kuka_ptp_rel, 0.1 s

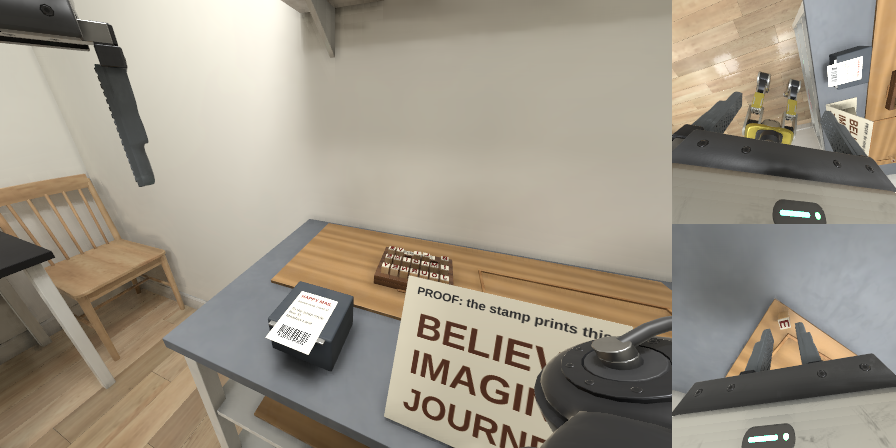R joints 46 145 -114 73 -34 63 98, -157 -670 75, 0 0 -100, 22 97 0, 32. L joints 128 10 -76 76 -55 115 -100, 341 5 356, 0 0 -100, 0 -100 0, 110. Torso joints 310. Base. Camera 112 -57 396, 71 -56 -43, -62 -78 0

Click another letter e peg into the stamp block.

R: PTP_REL {A1 0.40, A2 -0.31, A3 -0.46, A4 0.09, A5 -0.12, A6 -0.56, A7 0.06}
